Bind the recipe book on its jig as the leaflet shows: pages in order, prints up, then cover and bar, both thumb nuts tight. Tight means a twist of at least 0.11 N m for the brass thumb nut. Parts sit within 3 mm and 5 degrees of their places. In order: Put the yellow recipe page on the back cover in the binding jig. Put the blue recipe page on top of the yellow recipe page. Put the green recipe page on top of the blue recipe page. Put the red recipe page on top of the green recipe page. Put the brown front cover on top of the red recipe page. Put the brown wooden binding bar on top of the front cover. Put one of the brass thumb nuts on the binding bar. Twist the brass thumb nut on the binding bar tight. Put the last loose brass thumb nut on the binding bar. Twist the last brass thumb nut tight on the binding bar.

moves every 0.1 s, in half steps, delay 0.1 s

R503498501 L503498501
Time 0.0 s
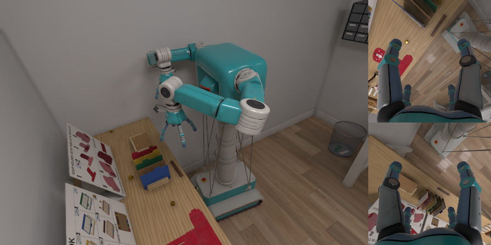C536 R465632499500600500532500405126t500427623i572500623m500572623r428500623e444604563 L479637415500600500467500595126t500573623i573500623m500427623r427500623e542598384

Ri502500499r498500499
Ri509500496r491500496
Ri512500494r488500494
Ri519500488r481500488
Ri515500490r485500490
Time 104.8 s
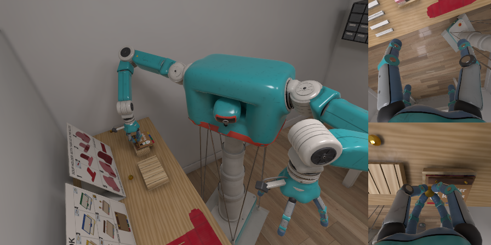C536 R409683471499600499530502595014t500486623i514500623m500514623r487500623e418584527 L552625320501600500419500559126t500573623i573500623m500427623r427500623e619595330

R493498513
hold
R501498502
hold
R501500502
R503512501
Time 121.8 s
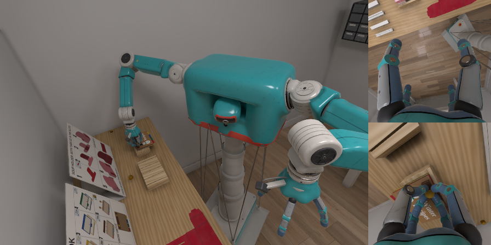C536 R408693472499600499451501587014t500487623i513500623m500515623r486500623e416593527 L552625320501600500419500559126t500573623i573500623m500427623r427500623e619595330

R501498502500572500500t500498500i502500500m500502500r498500500
R500498500500526500500t500497500i503500500m500503500r497500500
Rt500496500i504500500m500504500r496500500
Rt500491500i508500500m500507500r492500500
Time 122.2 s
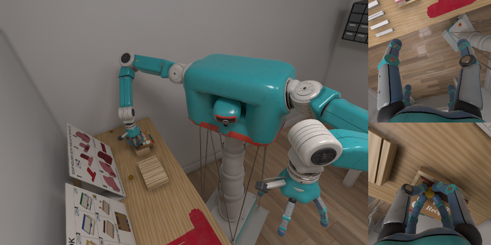C536 R408694472499600499481501598020t500484623i516500623m500518624r483500623e416593527 L552625320501600500419500559126t500573623i573500623m500427623r427500623e619595330

Rr494500500
Rt500495500
hold
R503498501500492500500r499500500
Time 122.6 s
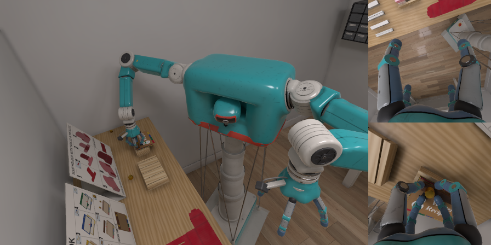C536 R408694472499600499481501598033t500476623i523500623m500523624r477500623e416593527 L552625320501600500419500559126t500573623i573500623m500427623r427500623e619595330

R503498501500450500500
R501498502500406500500
R501496502500384500500
R501496502500378500500
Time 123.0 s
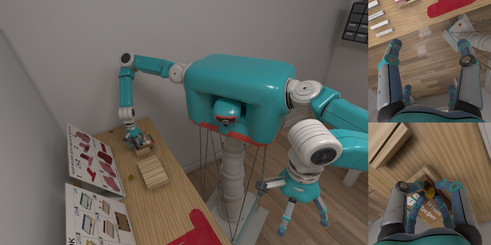C536 R408693472499600499431500572033t500476623i523500623m500523623r476500623e416593527 L552625320501600500419500559126t500573623i573500623m500427623r427500623e619595330

R501496502500378500500
R500498500500378500500
R500498500500378500500
R501498502500380500500
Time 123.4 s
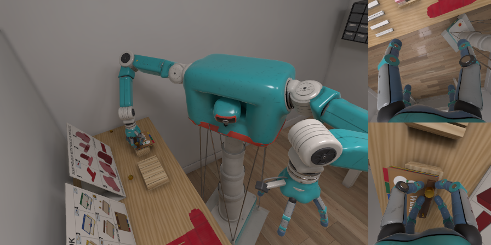C536 R408693472499600499401499490033t500476623i523500623m500523623r476500623e416593527 L552625320501600500419500559126t500573623i573500623m500427623r427500623e619595330

R501496502498380501500
R500496500498378501500
R500498500500378500500
R501498502500378500500
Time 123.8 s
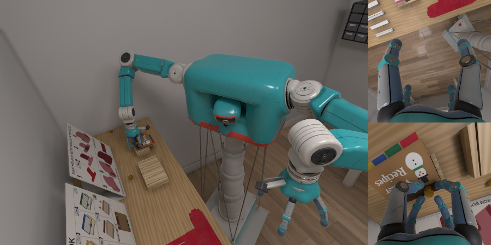C536 R408693472499600499446498416033t500476623i523500623m500523623r476500623e416592527 L552625320501600500419500559126t500573623i573500623m500427623r427500623e619595330

R501498502500378500500
R501498502500380500500e498494496
R500498500500380500500
R500496500500378500500
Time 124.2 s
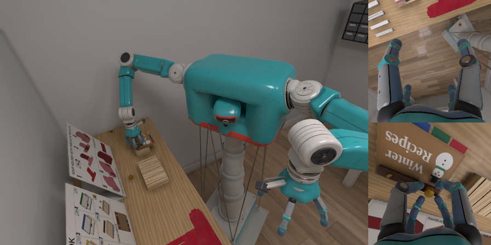C536 R408693472499600499532499405033t500476623i523500623m500523623r476500623e416591526 L552625320501600500419500559126t500573623i573500623m500427623r427500623e619595330

R501498502500378500500
R501498502498378501500
R500496500498378501500
R500496500501380502500
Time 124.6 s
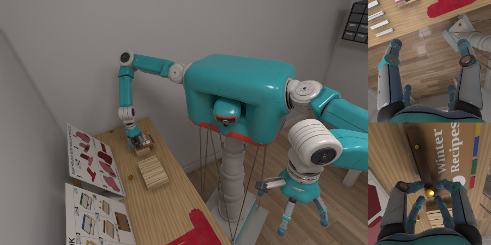C536 R408693472500600498594500466033t500476623i523500623m500523623r476500623e416591526 L552625320501600500419500559126t500573623i573500623m500427623r427500623e619595330

R501498502501380502500
R501498502500378500500t500505500i496500500m500495500r504500500
R501498502500378500500i495500500m500494500r505500500
R501498502500378500500t500505500m500494500r505500500
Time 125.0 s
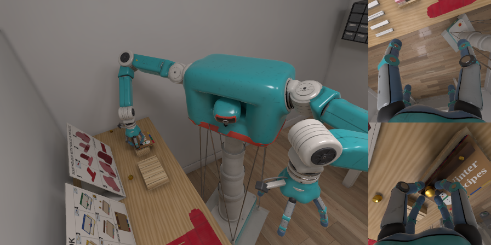C536 R408693472499600499585501552027t500480623i521500623m500521624r479500623e415591526 L552625320501600500419500559126t500573623i573500623m500427623r427500623e619595330

R501498502500378500500t500505500i495500500m500494500r505500500
R500496500500388500500t500505500i495500500m500494500r505500500
R500496500500428500500t500505500i495500500m500494500r505500500
Rt500505500i495500500m500498499r506500500
